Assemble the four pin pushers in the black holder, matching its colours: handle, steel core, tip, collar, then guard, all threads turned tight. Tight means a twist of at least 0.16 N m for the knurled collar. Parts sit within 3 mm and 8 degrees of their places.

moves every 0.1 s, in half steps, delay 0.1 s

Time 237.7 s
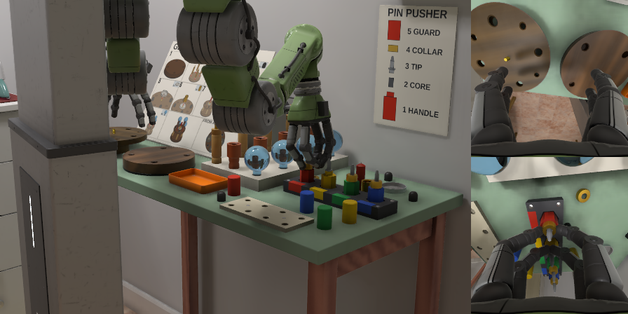C514 R541595601509599489577500564018t516483646i518517646m482506643r482494644e503553540 L427585677500600500577500437126t518574647i518426647m482426647r482574647e439546604

Rt500499499i500501499m500501499r500499499
Rt500497499i500503499m500503499r500497499
Ri500503500
Ri500502500m500502500r500498500
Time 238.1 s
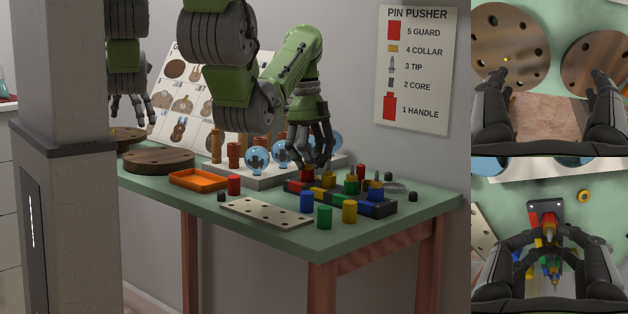C514 R540595601509599489578500563023t516481646i518520646m482508643r482492643e503553540 L427585677500600500578500437126t518574647i518426647m482426647r482574647e439546604

Rt501500500m500507502r500492502
Rt502500501i500499501m500509503r500490503
Ri500500501m500509503r500491503
Rm500506502r500494502
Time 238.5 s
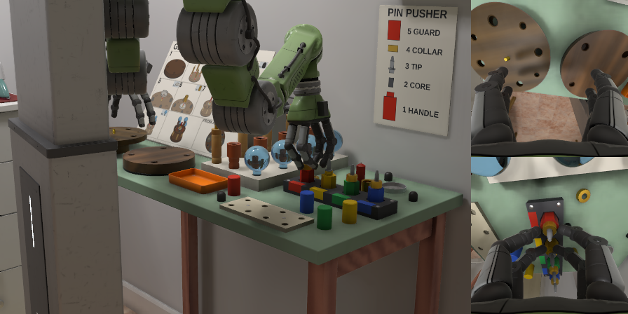C514 R541595601509599489578500563026t517479646i518522646m482515644r482485644e503553540 L427585677500600500577500437126t518574647i518426647m482426647r482574647e439546604

hold
Rm500502501
Rt500499500r500499500e501510504
R499492498
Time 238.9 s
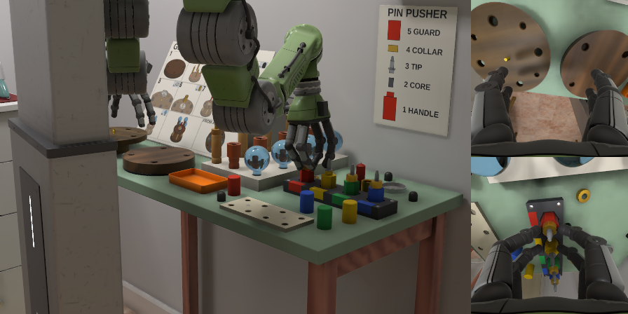C514 R541595601509599489578500563026t518479646i518522647m482520646r482480646e503553540 L427585677500600500577500437126t518574647i518426647m482426647r482574647e439546604

R499480498r500499500
R499466498
R499458498t500503500i500497500m500497500r500502500
R502464506t500505500i500495500m500495500r500504500
